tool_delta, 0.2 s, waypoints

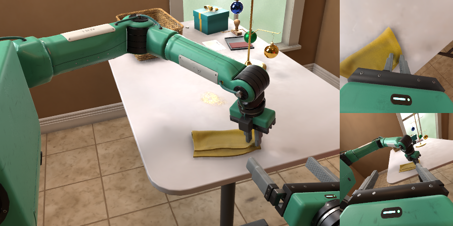R 169 400 425, -26 7 96, 94 26 23, 110. L 199 597 747, 14 97 17, 76 0 -65, 18. Camera 1373, -4 55 83, 100 7 0

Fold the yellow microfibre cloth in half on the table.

R500500500500500500500 L500500498500500500500
